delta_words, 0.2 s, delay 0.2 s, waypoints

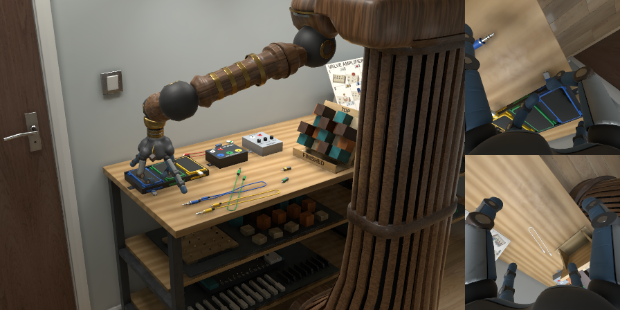R 671 654 2333, 0 100 0, -83 0 -55, 195, tips 0 -110 179, 109 0 179, 0 109 179, -109 0 179. L -281 883 1833, -3 100 4, -69 1 -72, 27, tips 0 23 163, 146 0 158, 0 -23 163, -145 0 159. Base. Camera 938, 0 39 92, 100 1 0

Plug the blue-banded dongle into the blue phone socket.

R right 1 tipaway 0i500500500m500500500r500500500 L up 9 tipnear 2 ccw 2 tipright 2 open 1t500499500i500500500m500500500r498500499 B500500500
